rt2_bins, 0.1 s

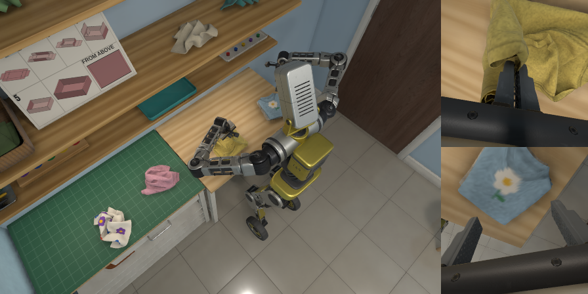R 435 -334 977, 0 0 -100, 65 -76 0, 88. L 384 104 883, 0 -34 -94, 0 94 -34, 4. Base. Camera -292 702 2303, 40 -31 -86, -64 -77 -3

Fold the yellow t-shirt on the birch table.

0 128 128 128 128 128 128 52 128 135 123 124 128 128 255 128 128 128
